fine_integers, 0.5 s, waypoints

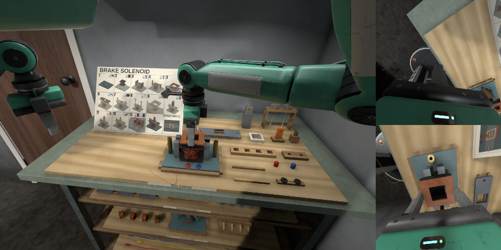R 429 -225 118, 0 0 -100, 99 -15 0, 79. L 377 194 177, 1 -1 -100, 64 -77 1, 0. Base. Camera -66 -195 448, 86 -2 -50, -3 -100 0
42933,-22486,11824,23860,20427,8,7869,37739,19423,17694,29502,10589,65,0,0,0,0

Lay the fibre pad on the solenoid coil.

42851,-22359,10581,23855,20418,24,6885,37715,19417,17703,29507,10592,83,0,2,0,4
